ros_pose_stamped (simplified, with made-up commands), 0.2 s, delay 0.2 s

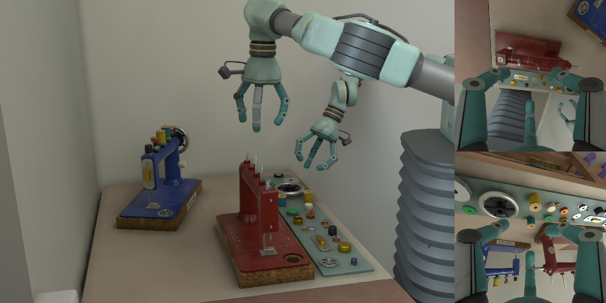R 447 -218 125, 44 31 -84, -6 95 32, 62, tips 0 -47 147, 30 17 137, -30 17 137. L 572 96 334, 6 -2 -100, 83 -55 6, 77, tips 0 48 147, 39 -23 147, -39 -23 147. Base. Camera 493 1234 600, 13 -95 -29, -99 -13 -3
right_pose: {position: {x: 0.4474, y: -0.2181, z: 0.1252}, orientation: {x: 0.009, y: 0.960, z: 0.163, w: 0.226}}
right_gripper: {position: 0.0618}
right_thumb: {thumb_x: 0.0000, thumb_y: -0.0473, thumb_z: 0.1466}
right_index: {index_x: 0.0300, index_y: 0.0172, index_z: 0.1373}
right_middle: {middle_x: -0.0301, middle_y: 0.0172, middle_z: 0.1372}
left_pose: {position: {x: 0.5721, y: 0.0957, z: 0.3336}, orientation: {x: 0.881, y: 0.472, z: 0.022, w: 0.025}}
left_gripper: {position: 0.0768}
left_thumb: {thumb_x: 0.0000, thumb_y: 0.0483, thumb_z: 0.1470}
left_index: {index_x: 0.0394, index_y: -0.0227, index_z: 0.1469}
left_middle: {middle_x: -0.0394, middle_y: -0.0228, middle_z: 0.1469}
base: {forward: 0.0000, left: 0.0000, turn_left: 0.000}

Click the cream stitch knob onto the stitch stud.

right_pose: {position: {x: 0.4476, y: -0.2004, z: 0.1078}, orientation: {x: -0.059, y: 0.975, z: 0.114, w: 0.183}}
right_gripper: {position: 0.0370}
right_thumb: {thumb_x: 0.0000, thumb_y: -0.0280, thumb_z: 0.1322}
right_index: {index_x: 0.0222, index_y: 0.0127, index_z: 0.1324}
right_middle: {middle_x: -0.0222, middle_y: 0.0128, middle_z: 0.1324}
left_pose: {position: {x: 0.5816, y: 0.0393, z: 0.2808}, orientation: {x: 0.744, y: 0.666, z: 0.022, w: 0.043}}
left_gripper: {position: 0.0494}
left_thumb: {thumb_x: 0.0000, thumb_y: 0.0386, thumb_z: 0.1449}
left_index: {index_x: 0.0312, index_y: -0.0178, index_z: 0.1445}
left_middle: {middle_x: -0.0312, middle_y: -0.0179, middle_z: 0.1445}
